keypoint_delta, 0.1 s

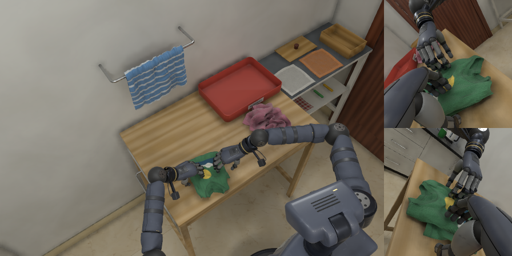R 49 1240 655, -22 97 -5, -95 -23 -22, 53, tips 15 13 124, 21 81 125, 4 81 125, -13 81 122, -27 83 109. L -88 1239 608, 19 97 11, -84 23 -48, 50, tips 15 -14 124, 21 -79 125, 4 -80 125, -13 -80 122, -28 -82 109. Base. Camera 2099, -7 81 58, 100 8 0

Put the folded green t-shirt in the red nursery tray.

R500513500500500500500500500t500500500i500500499m500500500r500500500l500500500 L500513500496500498504498503t500500500i500499500m500499500r500500500l500500500 B500500500
